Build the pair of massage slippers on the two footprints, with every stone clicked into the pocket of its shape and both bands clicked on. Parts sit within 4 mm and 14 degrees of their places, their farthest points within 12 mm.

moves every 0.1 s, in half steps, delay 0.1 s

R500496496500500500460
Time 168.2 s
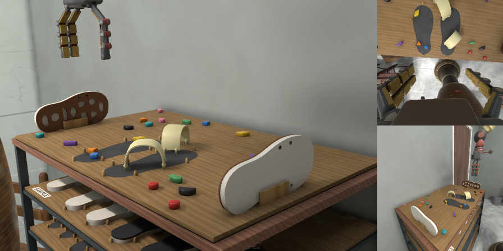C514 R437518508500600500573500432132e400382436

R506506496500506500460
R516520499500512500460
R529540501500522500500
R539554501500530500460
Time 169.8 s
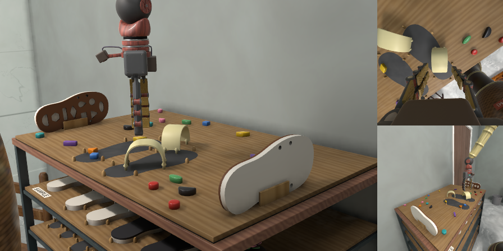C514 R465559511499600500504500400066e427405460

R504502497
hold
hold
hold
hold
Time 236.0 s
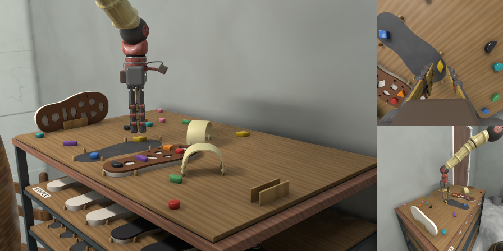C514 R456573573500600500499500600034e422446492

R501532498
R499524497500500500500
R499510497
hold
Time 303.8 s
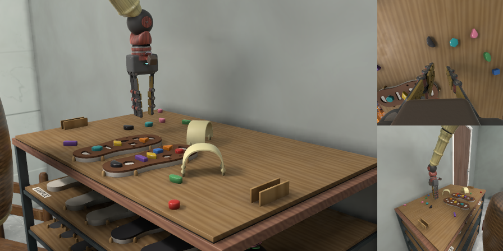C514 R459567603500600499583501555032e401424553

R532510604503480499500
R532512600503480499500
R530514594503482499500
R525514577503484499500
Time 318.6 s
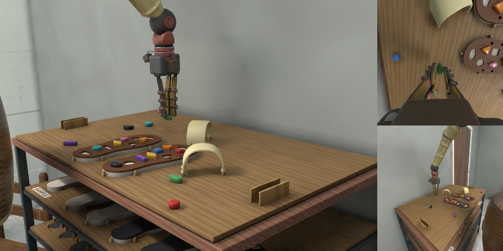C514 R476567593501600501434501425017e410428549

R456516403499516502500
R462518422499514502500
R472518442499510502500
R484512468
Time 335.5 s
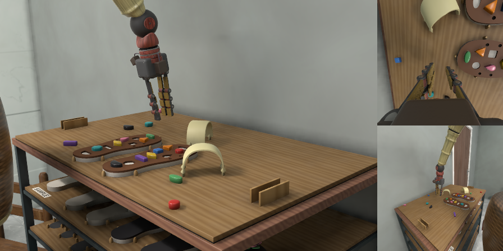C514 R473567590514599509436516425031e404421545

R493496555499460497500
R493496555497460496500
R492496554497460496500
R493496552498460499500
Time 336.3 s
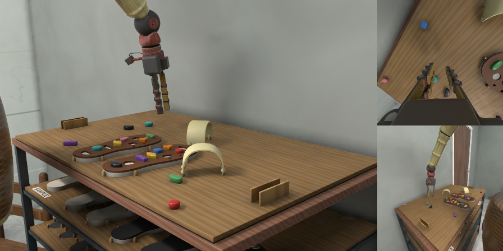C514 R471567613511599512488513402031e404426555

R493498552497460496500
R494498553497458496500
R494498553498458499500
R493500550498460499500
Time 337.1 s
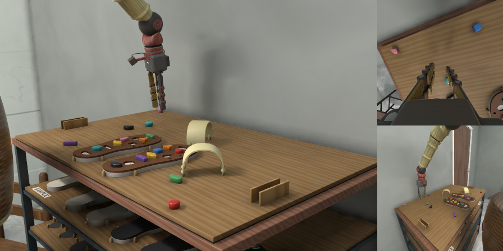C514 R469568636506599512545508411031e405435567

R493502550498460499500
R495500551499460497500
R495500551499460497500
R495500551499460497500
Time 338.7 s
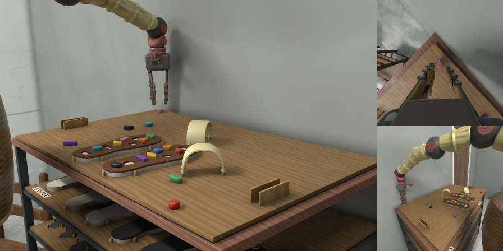C514 R465572679500600507600500502031e406469592

R500496504
R499496497502498501500
hold
hold
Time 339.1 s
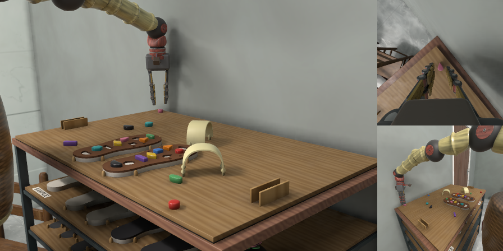C514 R465572681499600507600500507031e406473593

hold
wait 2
R499494493
R499494488
hold
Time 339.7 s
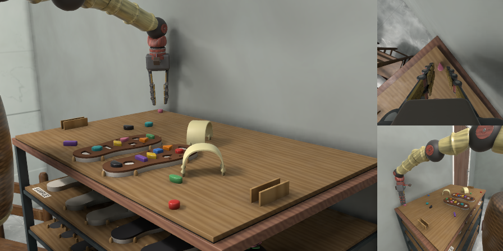C514 R465572681499600507600500506031e406473593

hold
hold
R498500495
R500512491500498500500
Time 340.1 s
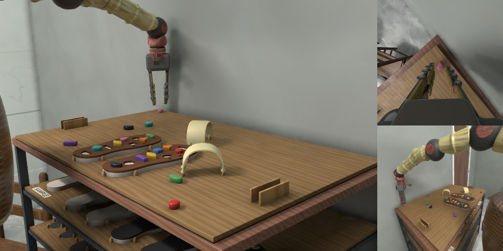C514 R465572680499600507600500506031e406472593

R499526488500496500500
R499530488500496500500
R497524492
R498510495
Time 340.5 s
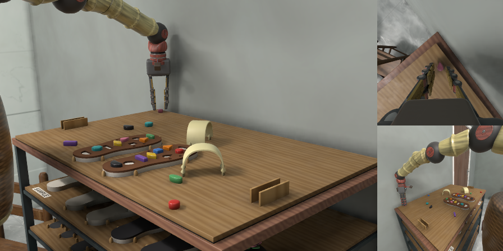C514 R465578679499600507600500509031e407475593

R498500495501500498500
hold
R498496495500500500478
R498496495
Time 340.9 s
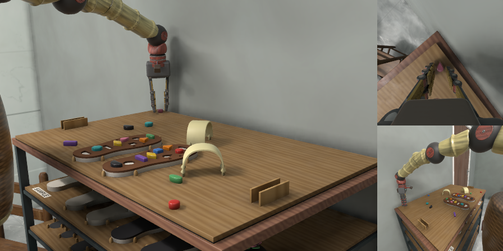C514 R465579679500600507600500509031e406476593

hold
hold
hold
hold
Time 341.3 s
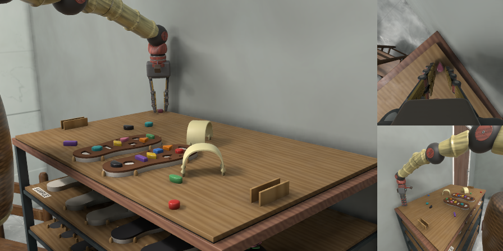C514 R465579679499600507600500509025e407476593

hold
hold
hold
hold
R499470493
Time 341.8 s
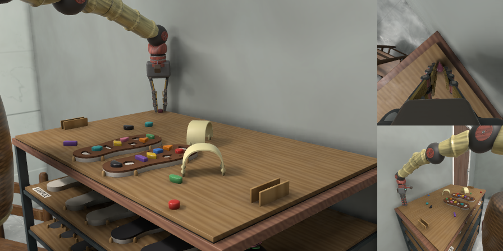C514 R465579679499600507600500509019e407476593

R500448487500502500500
R504442455501510498500
R505460416500516500500
R509474391499518502500
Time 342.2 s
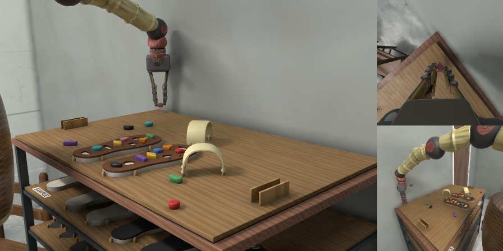C514 R466572676500600507600499506018e406466590

R511480385499518502500
R508486386499520502500
R508488386500520500500
R508488386497520501500
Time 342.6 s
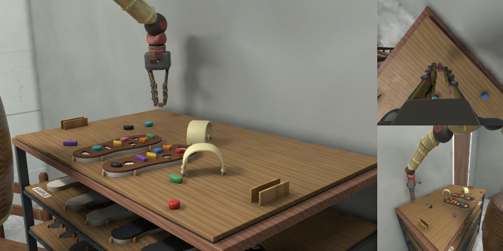C514 R468569653501600508600500492018e407447578

R509488385497520501500
R511488385497520501500
R511490385500518500500
R511492385500518500500
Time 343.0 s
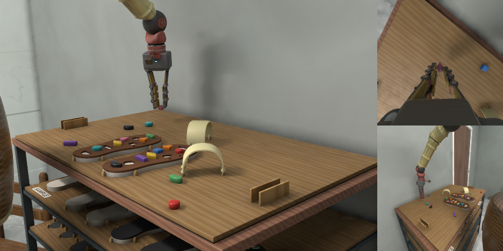C514 R469567633502600508598500480018e407435566

R511492385497520501500
R508494386497520501500
R508496386497520501500
R508498386500518500500
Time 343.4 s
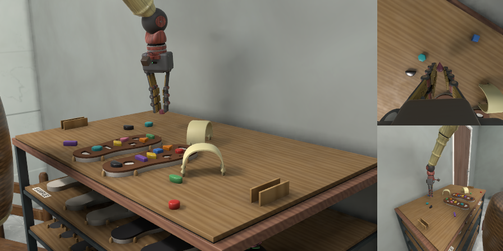C514 R472566607503600507594500465018e407427554

R509498385498518499500
R509500385498520499500
R508502386497520501500
R509502389499520502500
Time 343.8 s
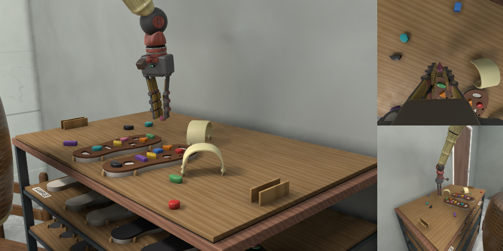C514 R474566583504600507588500453018e408422542

R509504389498520499500
R508506386498520499500
R508506386498518499500
R508506386498518499500
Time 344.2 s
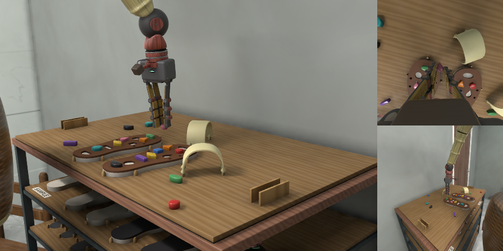C514 R476568560505600506580500441018e409419531

R508508388498520499500
R508508393498520499500
R508510397498518499500
R504512413497514501500
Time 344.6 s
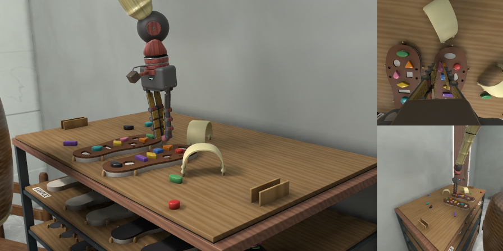C514 R479570537506600506572500430018e411419519

R501512434499512502500
R501508461
R500502482498504499500
R498498495
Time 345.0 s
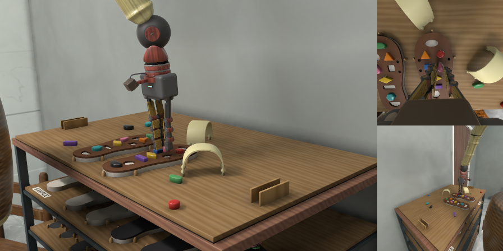C514 R480573523505600506565501424018e413421512

hold
hold
hold
hold
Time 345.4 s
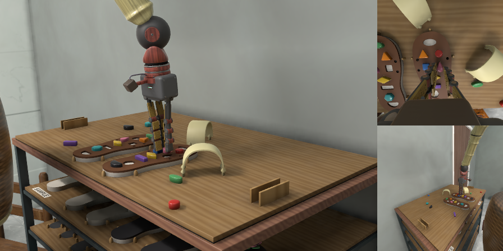C514 R480573522505600504565500424018e413421512

R497496501
R496498505
R497498505
hold
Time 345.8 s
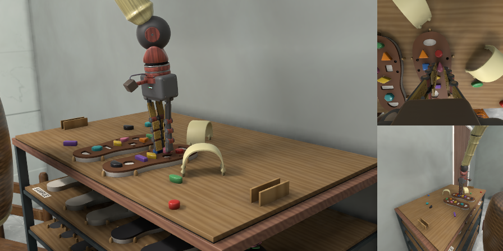C514 R480573522505600505565500424018e413421512

R497496501
hold
hold
R496498498
R495504497
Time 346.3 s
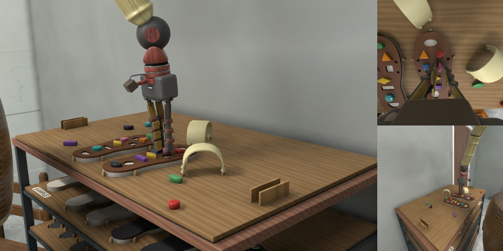C514 R480573523505600505565500424018e413421512

R495508497
R496510500
R497512501
R496520500
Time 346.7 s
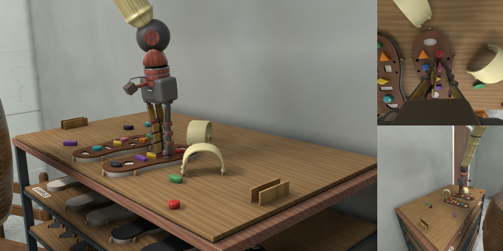C514 R479575522505600505565500424018e414422512

R496514500
R495502497
R492498498
R492496498
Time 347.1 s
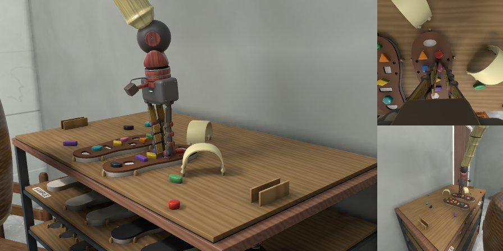C514 R480576523506600505565500424018e415422512

R492494498
hold
hold
hold
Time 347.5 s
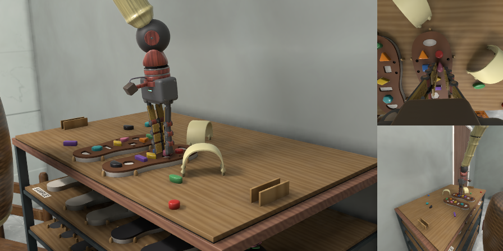C514 R480575522506600505565500424018e414422512

hold
R496496498
R496490498
R496486500
R497486501
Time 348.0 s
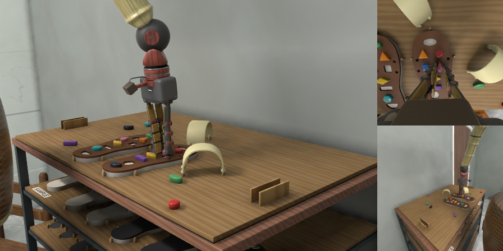C514 R479575522505600505565500424018e414421512

hold
hold
hold
R498502499
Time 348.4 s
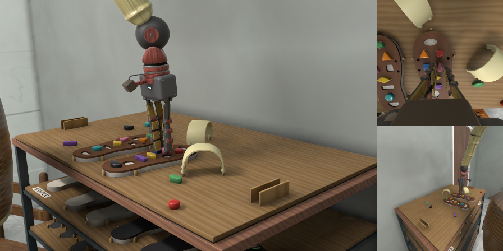C514 R479573522505600505565500424018e413421512

R496506498
R496510498
R496510500
R496510500
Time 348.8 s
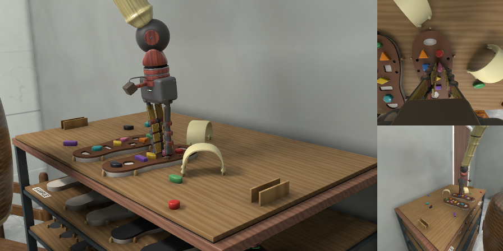C514 R479575522505600505565500424018e414422512

R496512500
hold
hold
hold
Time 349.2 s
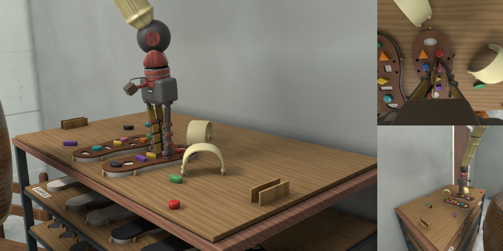C514 R479575522504600505565501424018e415422512

R496500498
R496490498
R496486500
R496486500
R496488500
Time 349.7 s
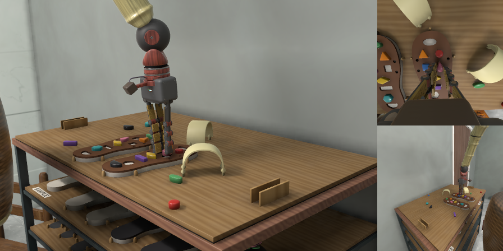C514 R479575522505600505565500424018e414421512

hold
hold
hold
R497502501
R496506500
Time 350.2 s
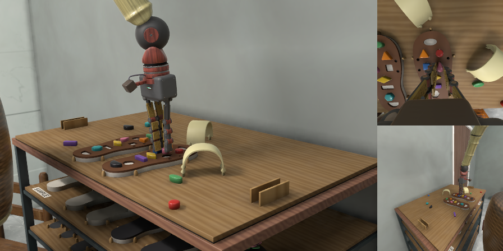C514 R479574522505600505565500424018e413421512

R496508500
R496508500
R497506501
hold
